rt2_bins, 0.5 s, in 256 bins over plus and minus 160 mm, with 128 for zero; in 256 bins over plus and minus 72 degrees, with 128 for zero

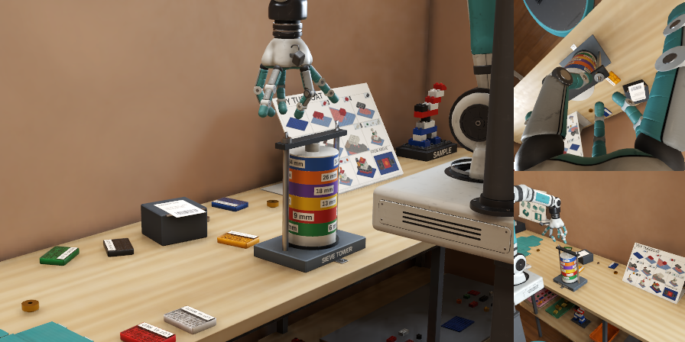R 471 80 335, 0 0 -100, 100 -2 0, 45, tips 0 -31 147, 112 -36 129, 18 25 147, -18 25 146, -112 -37 129. Base. Camera -638 1409 646, 65 -72 -25, -74 -67 0

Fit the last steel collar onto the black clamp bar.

0 128 128 128 128 128 128 182 128 128 128 128 128 128 128 128 128 128 128 128 128 128 128 143 127 128
